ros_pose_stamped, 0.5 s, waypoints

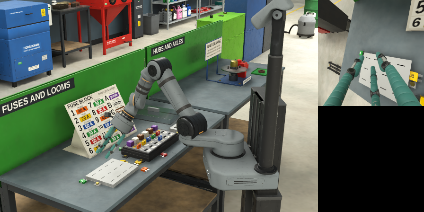R 618 -209 927, 58 23 -78, 27 -96 -8, 45. Base. Camera 426 1730 1875, -4 -94 -35, -100 4 0
pose: {position: {x: 0.6180, y: -0.2093, z: 0.9274}, orientation: {x: -0.936, y: -0.118, z: -0.320, w: 0.084}}
gripper: {position: 0.0451}
base: {forward: 0.0000, left: 0.0000, turn_left: 0.000}

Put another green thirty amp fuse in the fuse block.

pose: {position: {x: 0.6971, y: -0.1316, z: 0.9050}, orientation: {x: -0.971, y: -0.229, z: -0.070, w: 0.001}}
